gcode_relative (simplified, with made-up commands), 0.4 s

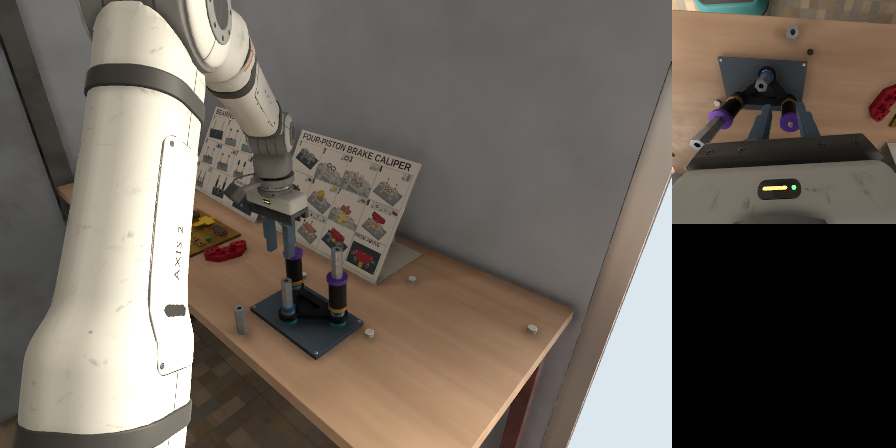R 516 307 149, 0 0 -100, -5 100 0, 35. Base. Camera 46 -217 571, 68 56 -47, 63 -78 -1

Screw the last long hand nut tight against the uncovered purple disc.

G91 G1 X-42.3 Y13.0 Z-15.4 A0.2 B-0.1 C33.7 S35.0
